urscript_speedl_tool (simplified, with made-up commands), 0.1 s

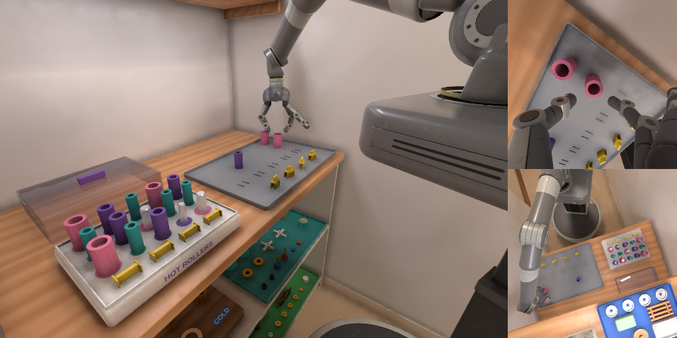R 95 293 1034, 4 100 -2, 99 -4 -12, 56, tips 0 -41 176, 30 124 157, 0 38 178, -30 125 157. Base. Camera 392, -1 43 90, 100 2 0

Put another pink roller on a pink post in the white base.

speedl(in_tool([0.021, 0.011, 0.004, -0.04, 0.02, 0.07]), a=5)
rq_move(162)
set_thumb([0.000, 0.000, 0.000])
set_index([0.000, 0.000, 0.000])
set_middle([0.000, 0.000, 0.000])
set_ring([0.000, 0.000, 0.000])
set_base([0.000, 0.000, 0.00])
